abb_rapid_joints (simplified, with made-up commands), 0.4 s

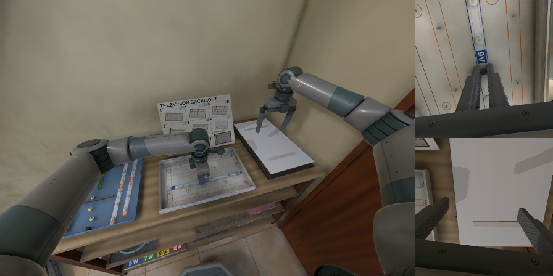R joints 85 52 -75 85 -94 100 -148, 660 -415 173, 0 0 -100, 0 -100 0, 128. L joints 73 13 -88 105 74 -92 7, 508 -35 19, 0 0 -100, -99 -11 0, 13. Torso joints 677. Base. Camera 140 -14 610, 75 -10 -66, -14 -99 0
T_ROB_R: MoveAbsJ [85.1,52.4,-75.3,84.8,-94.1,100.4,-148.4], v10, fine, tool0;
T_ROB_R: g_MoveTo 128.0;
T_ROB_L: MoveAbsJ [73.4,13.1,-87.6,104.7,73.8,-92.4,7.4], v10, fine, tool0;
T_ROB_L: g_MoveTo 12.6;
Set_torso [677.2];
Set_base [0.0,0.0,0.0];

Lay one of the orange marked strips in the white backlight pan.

T_ROB_L: MoveAbsJ [74.0,13.0,-87.1,105.0,74.5,-93.0,8.1], v10, fine, tool0;
T_ROB_L: g_MoveTo 24.7;
Set_base [0.0,0.1,0.0];
